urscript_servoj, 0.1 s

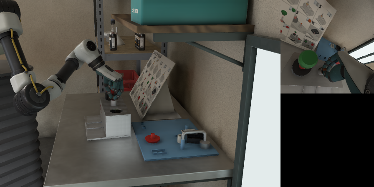R joints -9 32 130 -2 -101 64, 346 -397 142, 0 0 -100, 58 -81 0, 4, tips 14 36 124, 24 56 126, 6 54 125, -10 42 56, -22 41 51. Torso joints 394. Base. Camera -487 -1278 517, 72 63 -29, 66 -75 0
servoj([-0.1502, 0.5532, 2.2621, -0.0355, -1.7676, 1.1207])
rq_move(246)
set_thumb([0.014, 0.036, 0.124])
set_index([0.024, 0.056, 0.126])
set_middle([0.006, 0.054, 0.125])
set_ring([-0.010, 0.042, 0.056])
set_little([-0.022, 0.041, 0.051])
set_torso([0.394])
set_base([0.000, 0.000, 0.0000])

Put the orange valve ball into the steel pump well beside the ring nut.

servoj([-0.1502, 0.5480, 2.2611, -0.0409, -1.7658, 1.1173])
rq_move(235)
set_thumb([0.014, 0.033, 0.124])
set_index([0.024, 0.059, 0.126])
set_middle([0.006, 0.058, 0.125])
set_ring([-0.011, 0.042, 0.056])
